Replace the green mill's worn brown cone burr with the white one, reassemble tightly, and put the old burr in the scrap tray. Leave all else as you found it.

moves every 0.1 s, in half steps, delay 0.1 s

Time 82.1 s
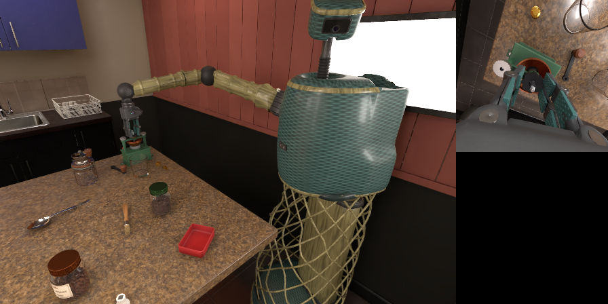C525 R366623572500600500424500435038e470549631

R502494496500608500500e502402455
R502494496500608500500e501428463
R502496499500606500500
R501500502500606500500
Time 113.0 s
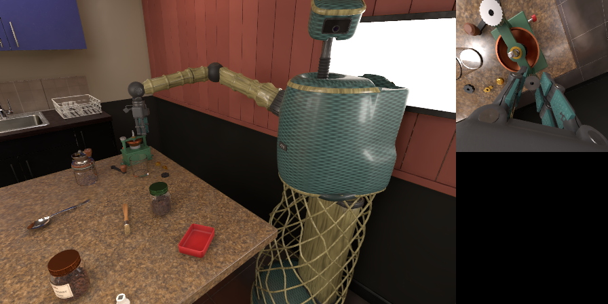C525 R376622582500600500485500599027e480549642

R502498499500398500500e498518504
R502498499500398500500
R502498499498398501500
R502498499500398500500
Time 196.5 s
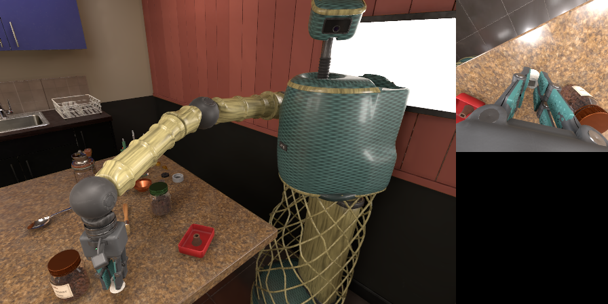C525 R430631355500600500400500498018e477560466

R489402543500512500500
R478426572499512498500e458426578
R472452592499512498500e447430600
R469476605500510497500e445444609
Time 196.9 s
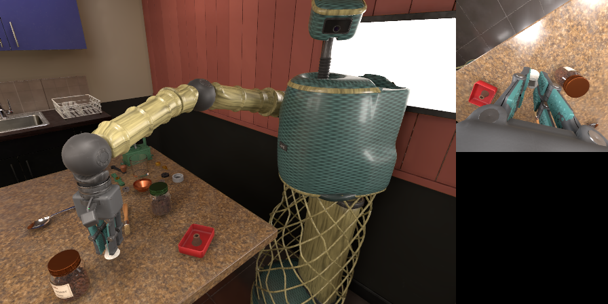C525 R427613366499600500400499507018e468544482

R469490611500510497500e448456610
R467496612502512499500
R467498612502512499500
R469496611502510499500
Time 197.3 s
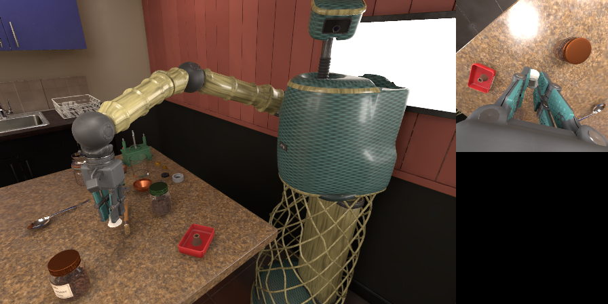C525 R420610389499600500401499515018e459535506

R469496611502510499500
R469496611502512499500
R468498609502512499500
R468498609502510499500
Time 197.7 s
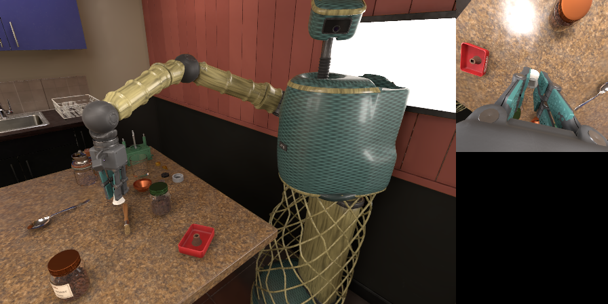C525 R413609413499600500403499523018e453530528

R469496611500510500500
R470494609500512500500e496482596
R470494609500512497500e501484590
R471494606502510499500e501490587
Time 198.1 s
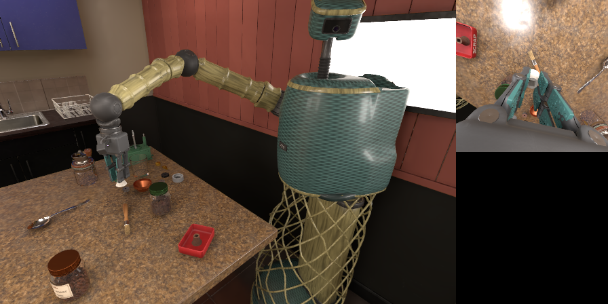C525 R406609437499600500405499531018e452527549

R468494606502510499500e502494588
R468496609502512499500
R469496608500512500500
R469494608500510500500
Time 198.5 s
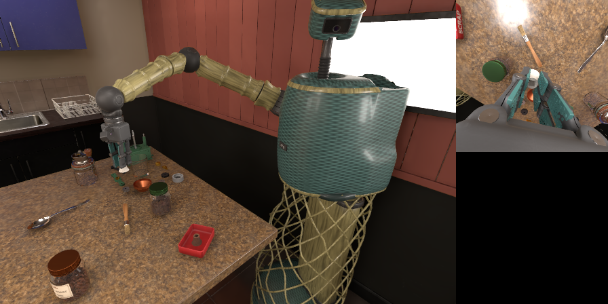C525 R399608460500600500408500539018e453526568

R469494608500510500500
R471494606502512499500
R471494606503512500500
R469494608501512502500
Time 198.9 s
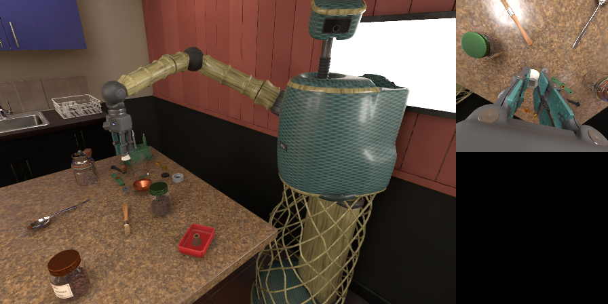C525 R392606483500600500412500547018e456526586

R469494608500510500500
R469496608502510499500
R469494608502510499500
R469494605500512500500
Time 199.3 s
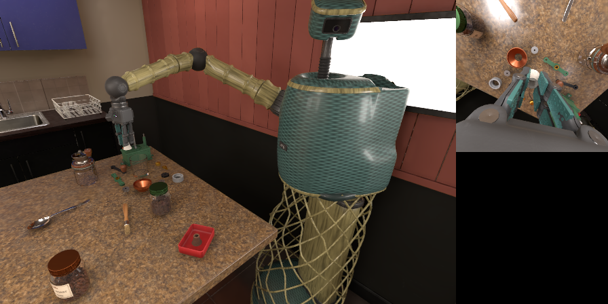C525 R385605507500600500415500553018e461528601

R471494606500512500500
R470494609501512502500
R469494608501510502500
R469494605502510499500
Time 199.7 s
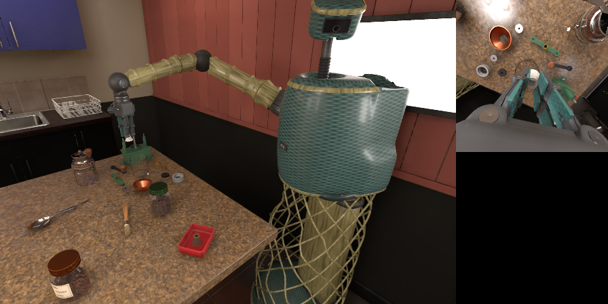C525 R378604530500600499421500561018e466531614

R469494605502512499500
R471494606501512502500
R471496606501510502500
R471496604502510499500
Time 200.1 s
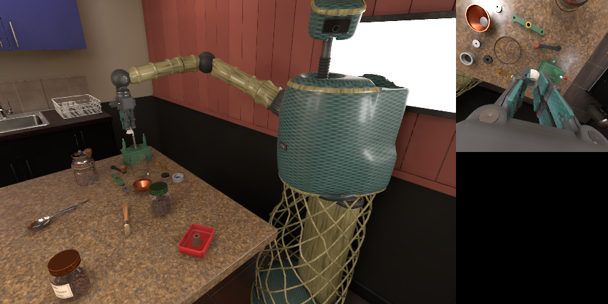C525 R371603554500600499426500567018e470535623

R473500594502512499500
R481514565501512502500
R491526536501510502500
R497520513
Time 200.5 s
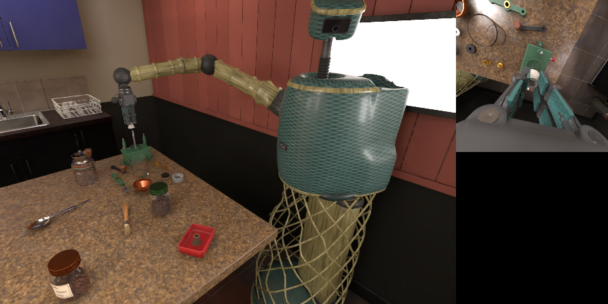C525 R365605572500600499432501573018e472538628

hold
hold
hold
hold
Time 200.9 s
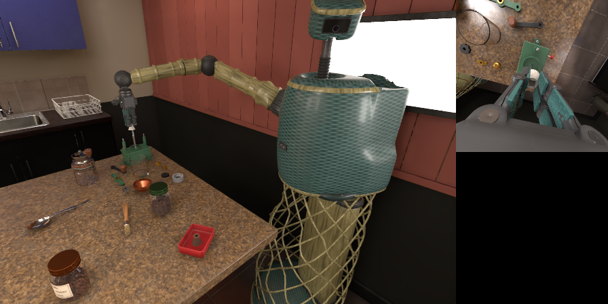C525 R365607572500600500433500574018e472538628

hold
hold
R502498496
hold
R503498497
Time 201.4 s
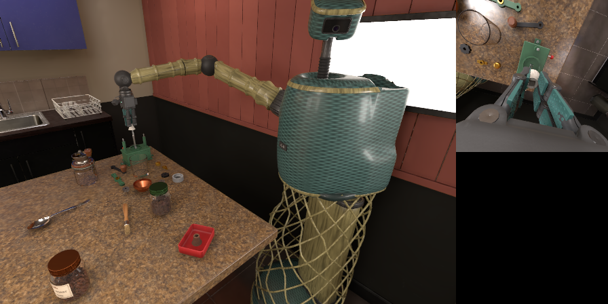C525 R365607572500600500433500574018e472538628

hold
hold
R502502499500514500500
R502508499500526500500
R503522497500518500500
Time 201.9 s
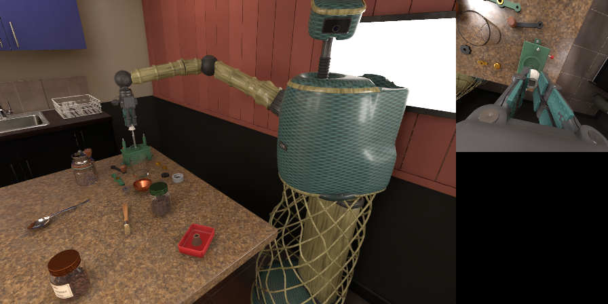C525 R365608572500600500438500578018e472538628

R503538497
R502546499
R500544500
R500536500
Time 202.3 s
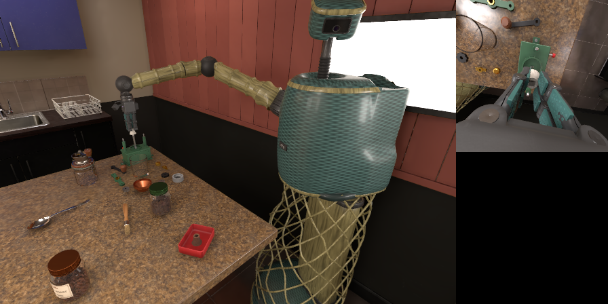C525 R365616572500600500442500581018e471541628

R502530499
R502528499
R500522500
R502512499
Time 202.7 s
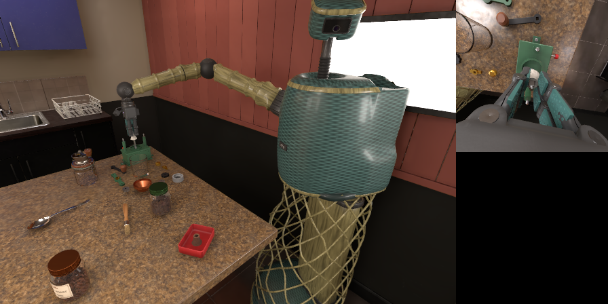C525 R365623572500600500442500581018e470543628

hold
hold
hold
R500516500
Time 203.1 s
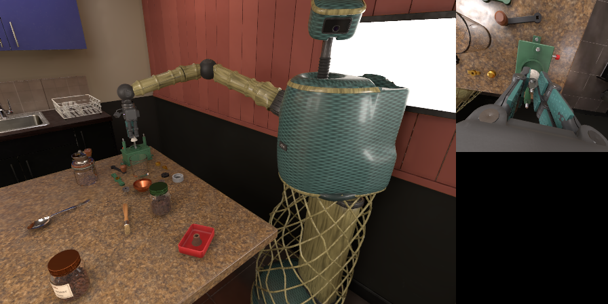C525 R365624572500600500442500581018e470543628

R500532500
R499538498
R499530498
R500526500
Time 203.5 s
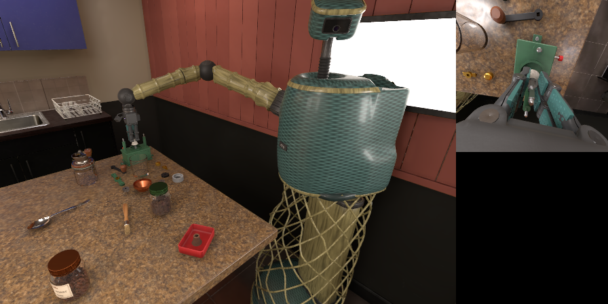C525 R365631572500600500442501581018e469546628

R500524500
R499516498
hold
hold
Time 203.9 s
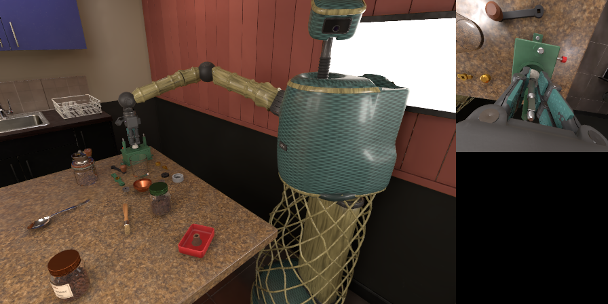C525 R365634572500600500442501581018e469547627

R500506500
R500514500
R499512498
R499504498
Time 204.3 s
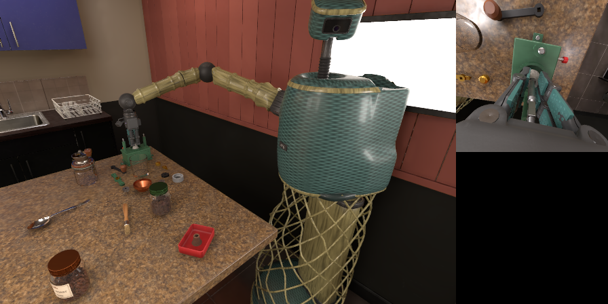C525 R365636572500600500442500581018e468548627

hold
hold
R500502500500500500513
hold
hold
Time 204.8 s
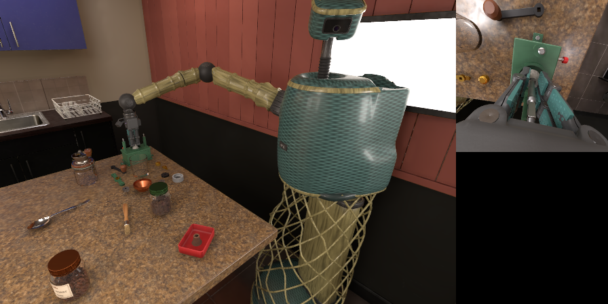C525 R365637572500600500442500581026e468548627

hold
R502484496
R502462496
R502436499
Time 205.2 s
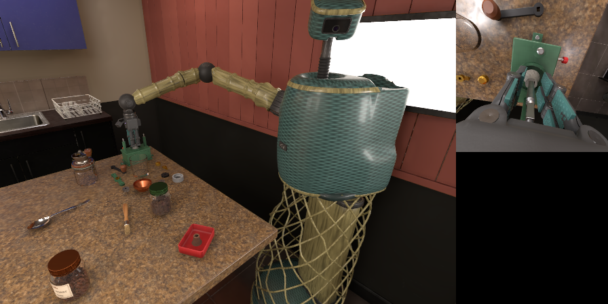C525 R365635572500600500442500581031e469547628

R502414499
R506400495
R513398487
R533424471502500499540
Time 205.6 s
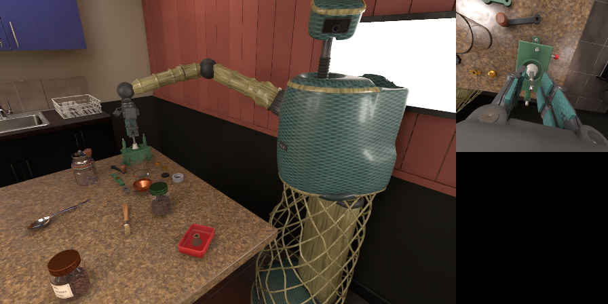C525 R366616572500600499442500581031e472539628

R562470449
R582504433
R588514428500498500500
R587514426
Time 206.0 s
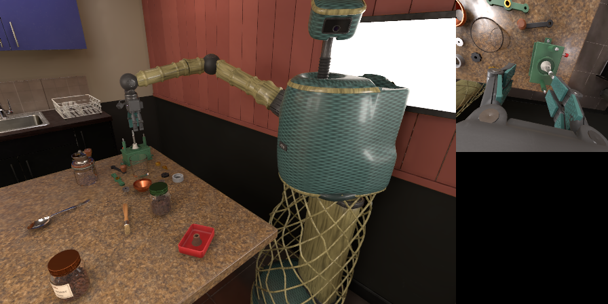C525 R379611561500600500442500581071e477536632

R589514425e510502512
R589514425e506502508
R590516427499498498500e504496502
R588514428e502488496
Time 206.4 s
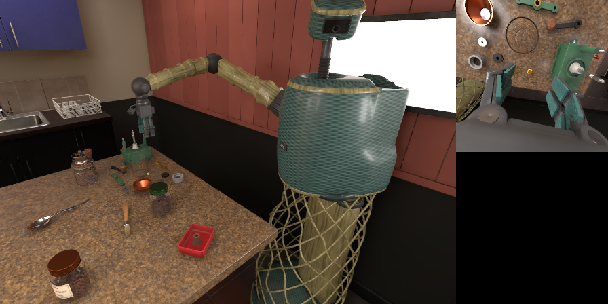C525 R398614546499600501441499581071e478535634

R587514426
R589514425
R589514425499498498500
R584520429
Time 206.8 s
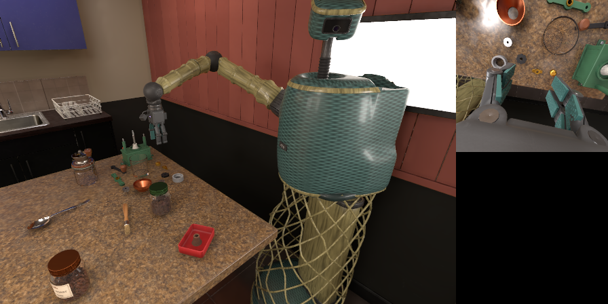C525 R417617531499600500440499580071e478531631

R581532434499498498500
R568544444
R548552458
R530558473499498498500
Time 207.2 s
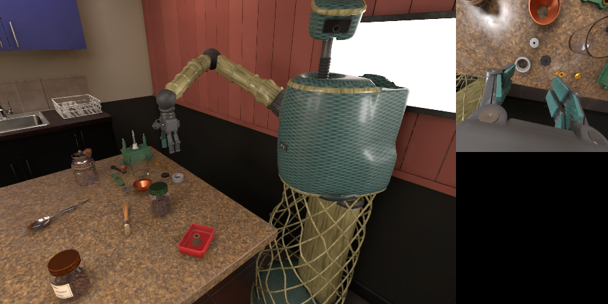C525 R433624518499600500439499579071e474529624

R519564485
R509568492e479528486
R505568496e478532489
R502562499500498500500
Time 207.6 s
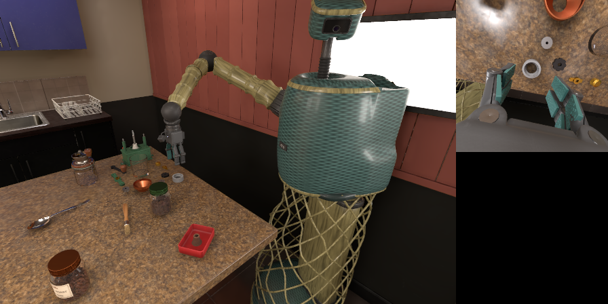C525 R436638515500600500438500579071e469534621

R500552500
R502536499
R502516499
hold
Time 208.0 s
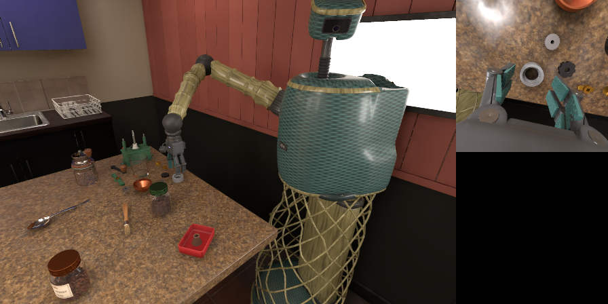C525 R436648515500600500438500578071e466537619

hold
hold
R499516498
R497534497
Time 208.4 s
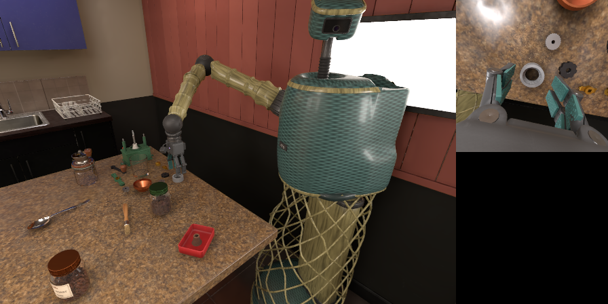C525 R436648515500600500438500578071e466538619

R499538498
R500530497
R502518499
hold
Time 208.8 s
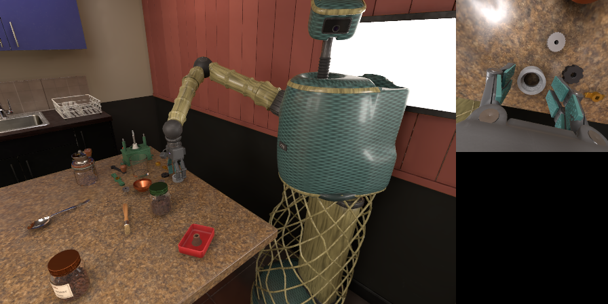C525 R436656515500600500438500578071e464540617

hold
R502498499500500500460
R502500499500500500460
R502500499500500500460
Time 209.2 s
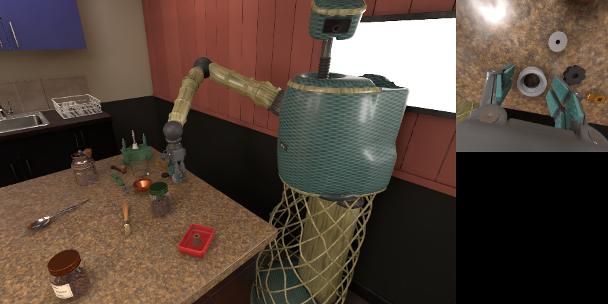C525 R436656515500600500438500578063e464540617

R502500499500500500460
R502500499500500500490
R500500500500500500490
R500500500500500500490
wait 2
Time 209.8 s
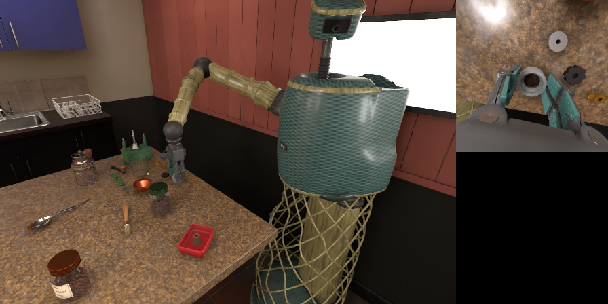C525 R436656515500600500438500578052e464540617

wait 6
R500480500
R500458500
R502432499500498500500
R503414497
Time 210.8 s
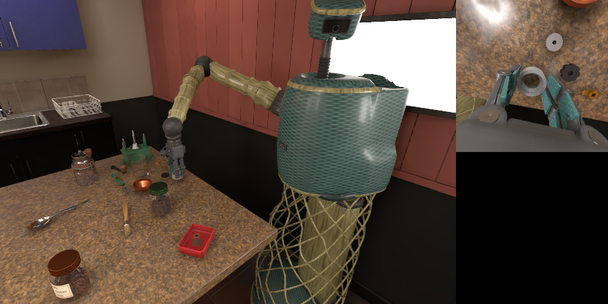C525 R436648515500600500437500578052e467537619

R502402499e528470521
R498398501
R491398508500498500500
R479400515
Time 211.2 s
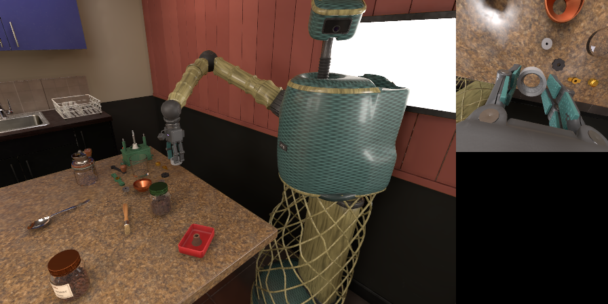C525 R435627516499600500437500577052e473530624

R462416529
R444436545502498499500
R430460557
R421478564
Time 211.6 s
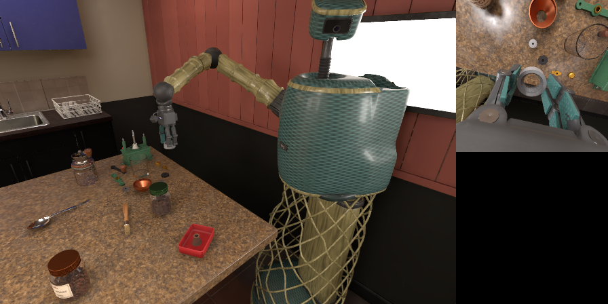C525 R424612525500600500436500577052e478528630

R419488566
R421488564501498502500
R421488564
R421488564e499520511
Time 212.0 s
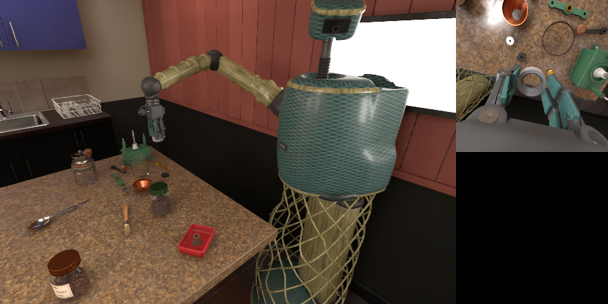C525 R407609539501600500435501576052e479532633

R419490566e497516505
R419492566501498502500e496512501
R421488564
R421488564
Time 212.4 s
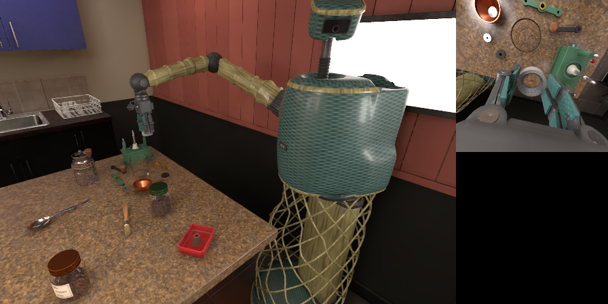C525 R389607553501600500434501575052e478535633

R421488564
R421488564501498502500
R424490559
R432498553
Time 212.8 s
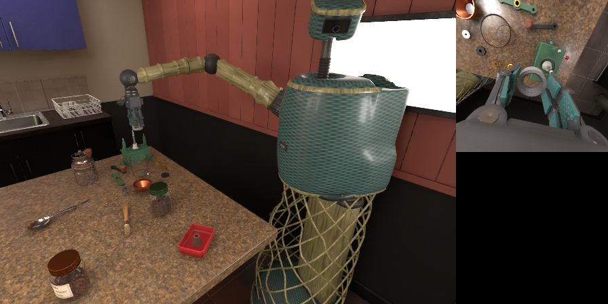C525 R372605567501600499434501575052e474536630

R454512535
R477526516503498503500
R493520504
hold
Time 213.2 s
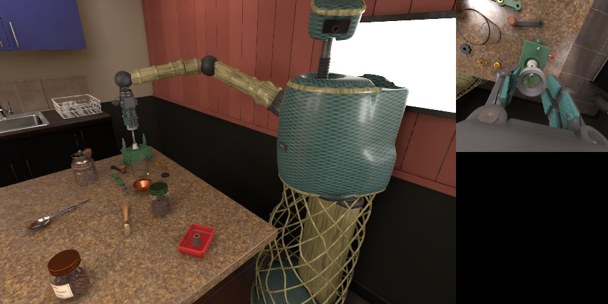C525 R365609573500600500433500574052e472538628

hold
hold
R502498499
hold
R502512499
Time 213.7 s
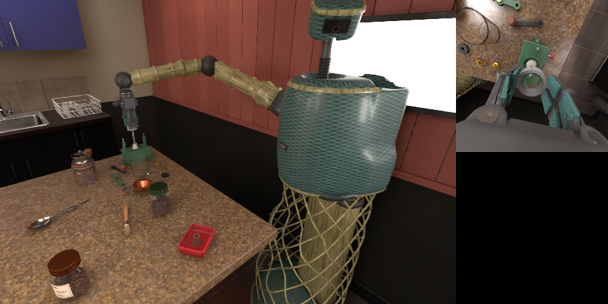C525 R365609573500600500433500574052e472538628

R502536496
R500558497
R499570498498500501500
R502574499
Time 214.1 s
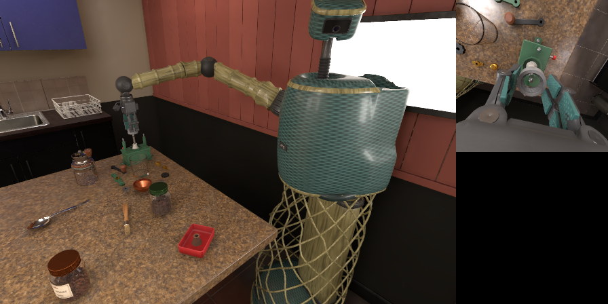C525 R365618572500600501433500574052e471542628

R503570500
R502560499
R502546499
R502534499
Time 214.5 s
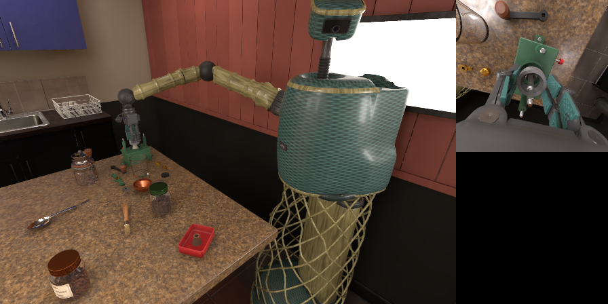C525 R365633572500600500433500574052e469547628

R502528499
R502520499
R501518502
hold
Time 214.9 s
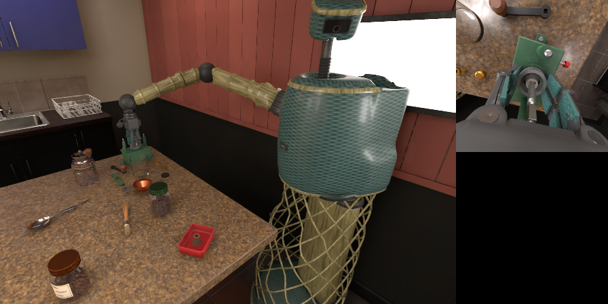C525 R365638572499600500433500574052e468549628

hold
R500504500
R500502500502500499513
hold
R500502500500500500500
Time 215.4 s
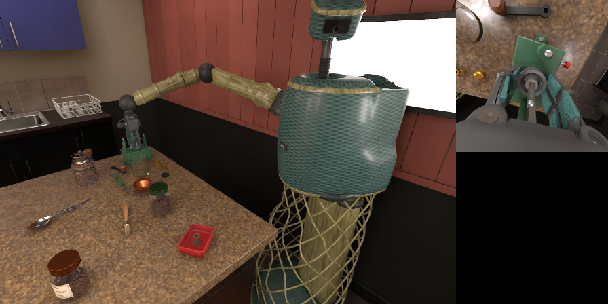C525 R365638572500600500433500574058e468549627

hold
R502492499
R502474499
R502452499
